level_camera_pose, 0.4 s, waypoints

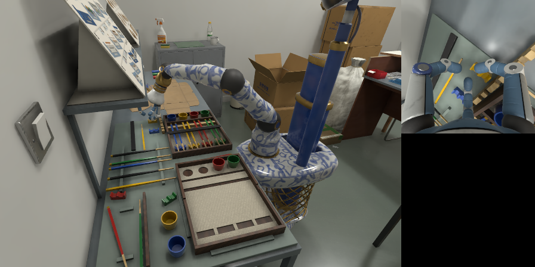R -264 519 963, -45 89 -11, 85 46 25, 26, tips 0 -21 132, 18 11 133, -18 11 133. Base. Camera 569, 0 54 84, 100 0 0
R434630491455589489585546525026t500500500i500500500m500500500 B500500500

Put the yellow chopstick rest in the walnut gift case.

R434638491454588489585547522026m499500500
